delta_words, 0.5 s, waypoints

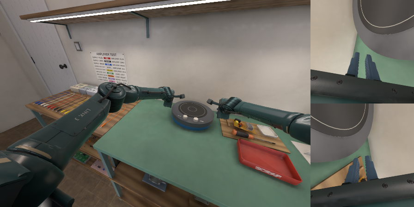R 410 385 549, 27 65 71, 23 -76 61, 16. L 116 379 662, 27 65 71, -23 76 -61, 16. Base. Camera 487, 0 51 86, 100 0 0

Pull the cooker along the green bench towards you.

R right 1 L right 1 B503529486
